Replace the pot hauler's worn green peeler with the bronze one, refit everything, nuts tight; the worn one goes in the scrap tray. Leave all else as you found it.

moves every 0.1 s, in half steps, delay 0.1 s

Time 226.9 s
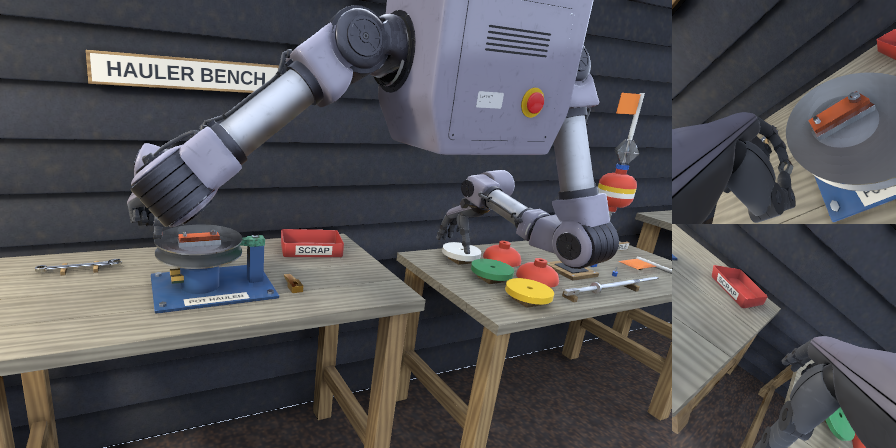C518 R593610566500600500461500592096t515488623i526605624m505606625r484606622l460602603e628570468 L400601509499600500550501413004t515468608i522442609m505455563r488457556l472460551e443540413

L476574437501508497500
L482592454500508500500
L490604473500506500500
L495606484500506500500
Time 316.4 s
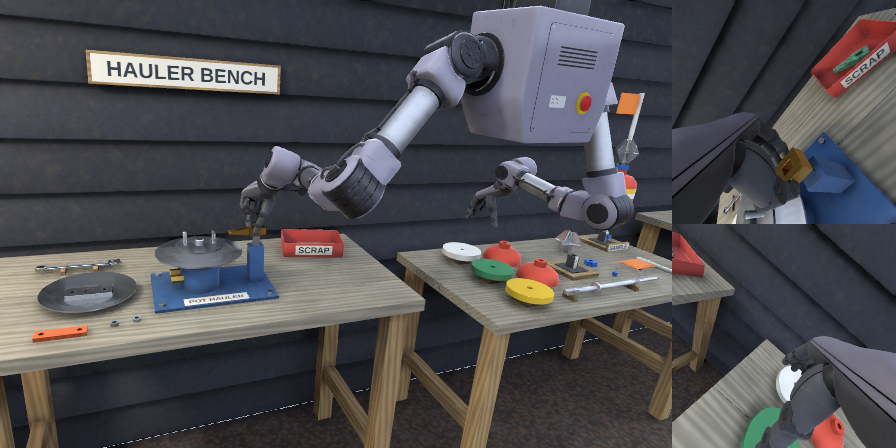C518 R633610630500600500450500587096t515488623i526605624m505606625r484606622l460602603e679570537 L452604552475596488537498407025t516475624i522434625m505434625r488457556l472460551e511551464

L500508500
L500510500
L500512500
L500512500
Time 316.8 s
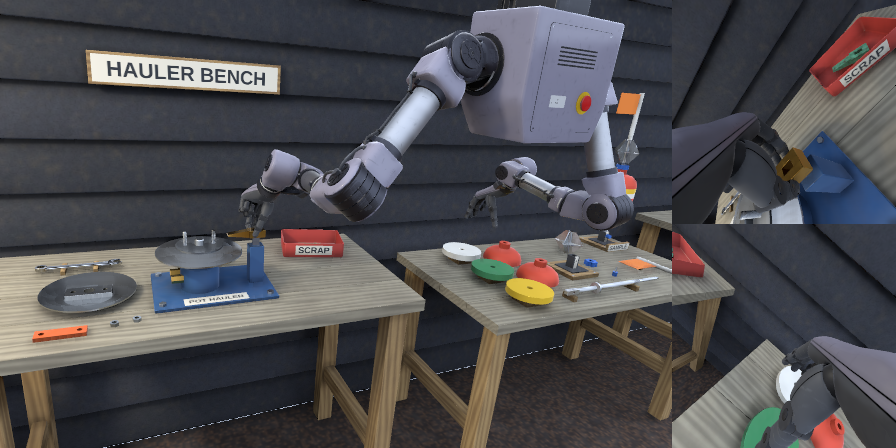C518 R633610630500600500450500587096t515488623i526605624m505606625r484606622l460602603e679570537 L452606552475596488537498407025t516475624i522434625m505434625r488457556l472460551e513553465

L500510500
L502510499
L503510501
L500510500
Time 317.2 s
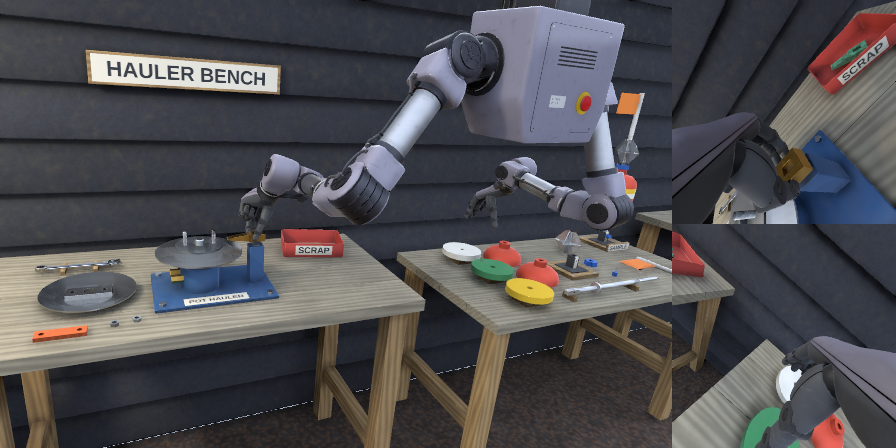C518 R633610630500600500450500587096t515488623i526605624m505606625r484606622l460602603e679570537 L452609552475596488537498407025t516475624i522434625m505434625r488457556l472460551e514554466

L500510500
L500508500
hold
L500502500
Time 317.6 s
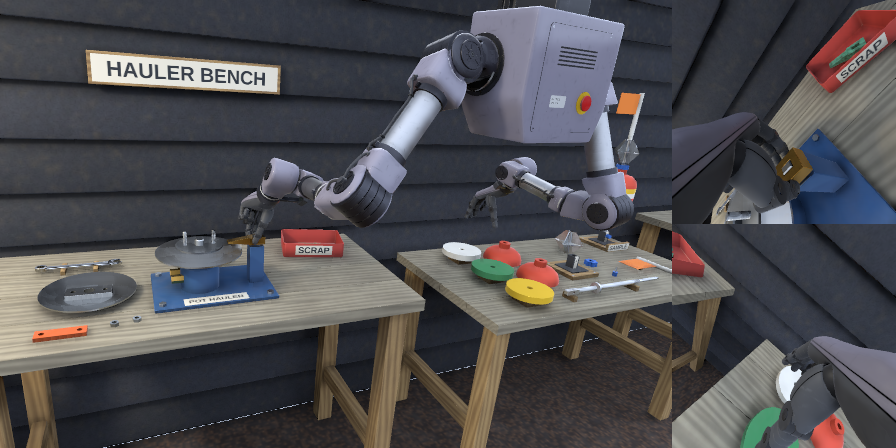C518 R633610630500600500450500587096t515488623i526605624m505606625r484606622l460602603e679570537 L452611552475596488537498407025t515475624i522434625m505434625r488457556l472460551e516556467

hold
hold
hold
L500500500t502481495i499510497m500510496
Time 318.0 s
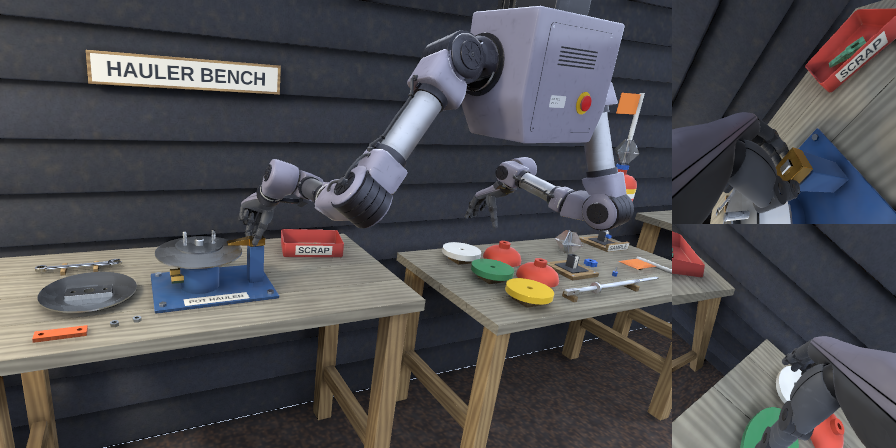C518 R633610630500600500450500587096t515488623i526605624m505606625r484606622l460602603e679570537 L452612552475596488537498407025t516475624i522434625m505434625r488457556l472460551e516556467

Lt499500500i500501500m500501500
Lt500501500i500499500m500499500
L502498499
Lt500499500i500499500m500499500
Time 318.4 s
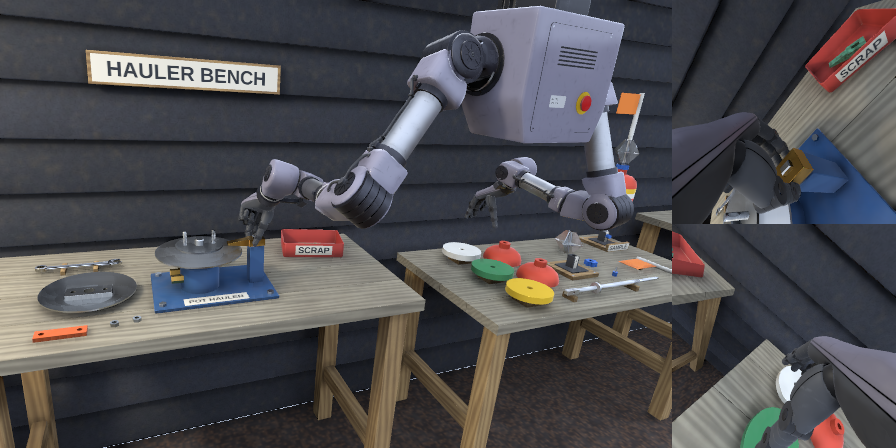C518 R633610630500600500450500587096t515488623i526605624m505606625r484606622l460602603e679570537 L452612552475596488537498407030t515477624i522432626m505433626r488457556l472460551e516556467

Lt500500499i500499500
L500500500t500504499i500496499m500495499
Lt500507500i501492500m500491499r500502505l500501504
Lt500508501i501491500m500490500r500501505l501503505
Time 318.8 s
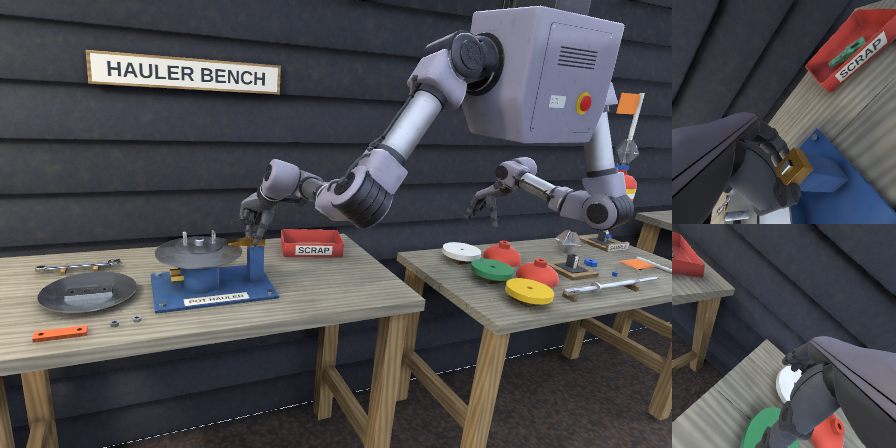C518 R633610630500600500450500587096t515488623i526605624m505606625r484606622l460602603e679570537 L452612552475596488537498407035t515479624i523429625m505429625r488457556l472460551e516556467

Lt500505501m500494500r500501505l501502506
Lt500501500i500498500m500498500r500501505l500501504
Lr500501505l500500503
Ll500500502
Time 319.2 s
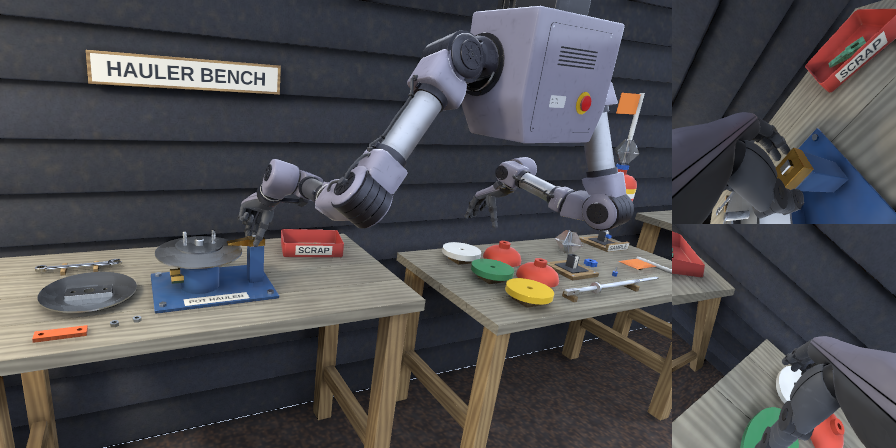C518 R633610630500600500450500587096t515488623i526605624m505606625r484606622l460602603e679570537 L452612552475596488537498407049t515485624i523422625m505421625r489459562l473463557e516556467

hold
hold
L500488500t500504500i500497500m500497500
L500476500i500496500m500496500
L500460500
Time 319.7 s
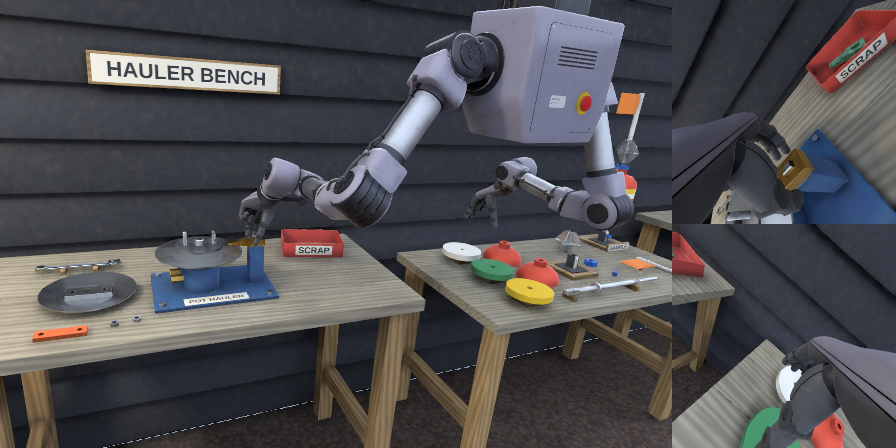C518 R634610630500600500450500587096t515488623i526605624m505606625r484606622l460602603e679570537 L452610552475596488537498407051t515486624i523420626m505420625r489460566l473462559e516556467

L500448500
L500436500
L497430499
L497436499
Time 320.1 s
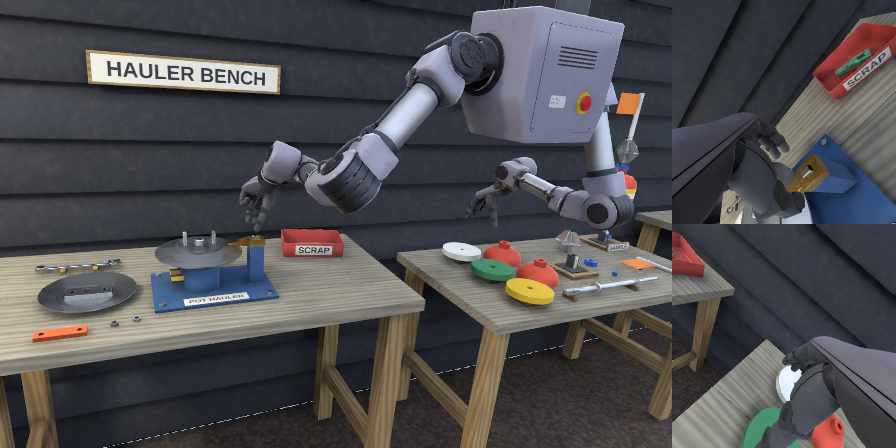C518 R633610630500600500450500587096t515488623i526605624m505606625r484606622l460602603e679570537 L452601552474596488537498407055t515488624i524418626m505418625r489460566l473462559e509548462

L500452500
L503474501
hold
L500500500500500500500
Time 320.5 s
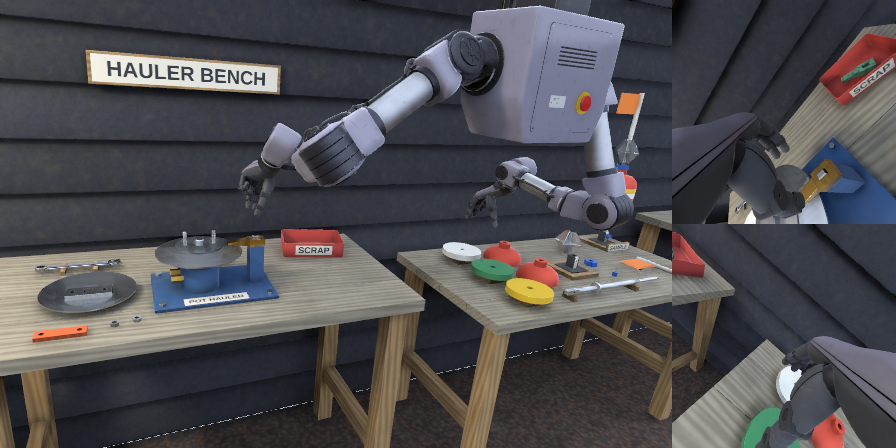C518 R633610630500600500450500587096t515488623i526605624m505606625r484606622l460602603e679570537 L452590552474596488537498407055t515488624i524418626m505418625r489460566l473462559e500535458

hold
B500501500
B499505499
B498514497
B496524495
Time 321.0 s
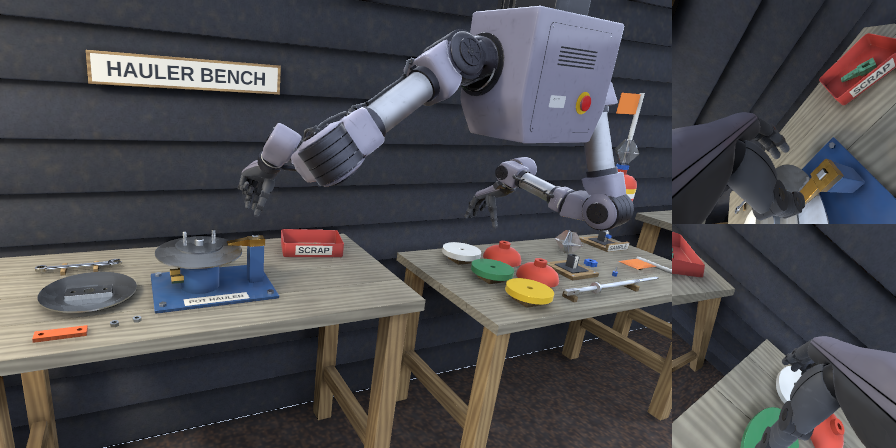C518 R633610630500600500450500587096t515488623i526605624m505606625r484606622l460602603e679570536 L452591552474596488537498407055t515488624i524418626m505418625r489460566l473462559e499535458

B495535494
B494543492
B493552491
B492558489
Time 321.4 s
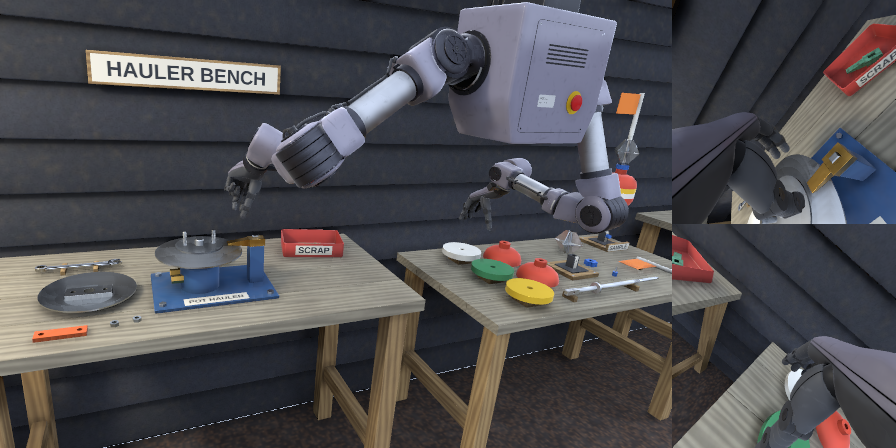C518 R625610622500600500452500588096t515488623i526605624m505606625r484606622l460602603e669570527 L442591546474596488535498406055t515488624i524418626m505418625r489460566l473462559e488535452

B491564488
B490568487
B490569487
B490571487
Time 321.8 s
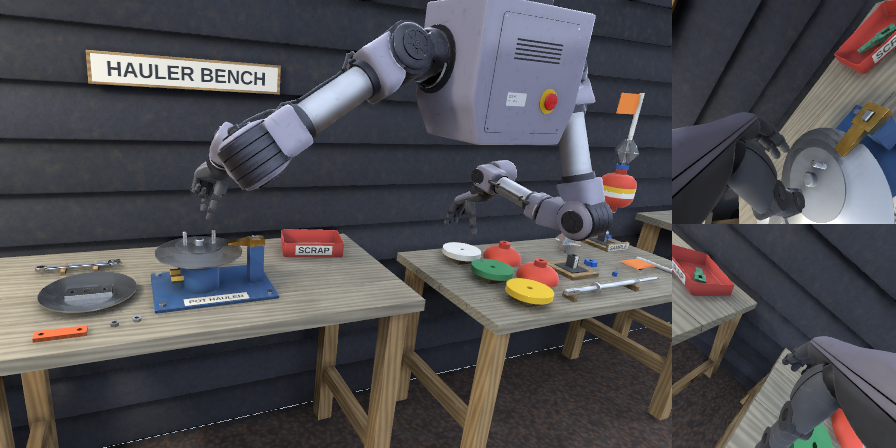C518 R607610605500600500455500589096t515488623i526605624m505606625r484606622l460602603e648570509 L422590536474596489532498405055t515488624i524418626m505418625r489460566l473462559e465535440

B490572487
B490570487
B491565488
B491561488
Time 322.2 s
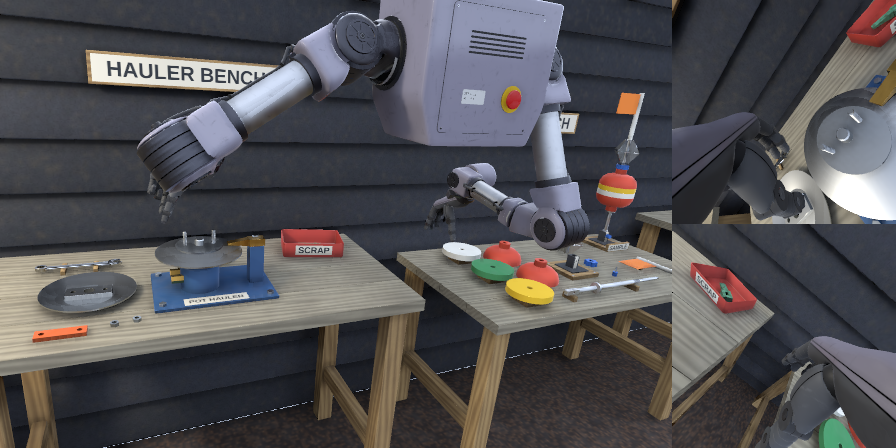C518 R587610587500600500458500591096t515488623i526605624m505606625r484606622l460602603e624570490 L399590525473596490528498404055t515488624i524418626m505418625r489460566l473462559e439535428

B492555490
B493547491
B495539493
B496529494
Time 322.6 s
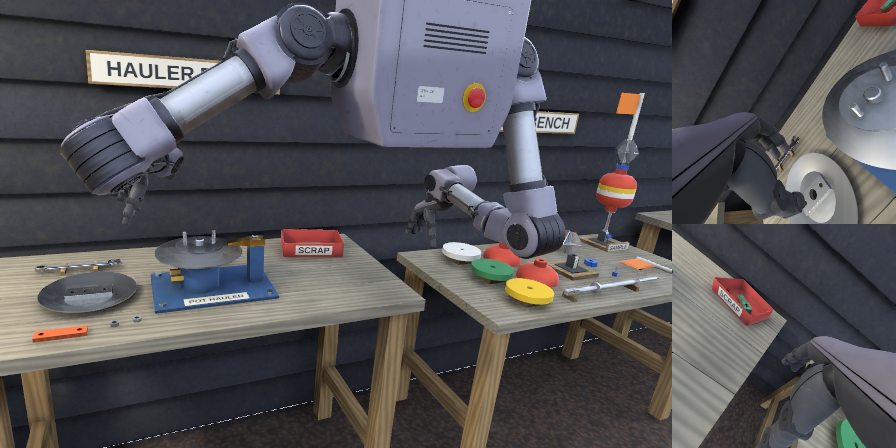C518 R570610574500600500461500592096t515488623i526605624m505606625r484606622l460602603e605570475 L381590517473596491525498403055t515488624i524418626m505418625r489460566l473462559e417535419

B497519496
B498509498
hold
hold
